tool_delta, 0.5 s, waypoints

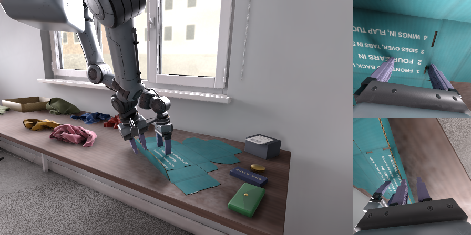R -132 306 765, 19 93 31, -84 32 -44, 26. L -47 371 940, 8 100 4, -43 0 90, 90. Base. Camera 387, 1 23 97, 100 -4 0

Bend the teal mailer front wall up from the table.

R500485489507505498500 L504503508499500501501 B500500500
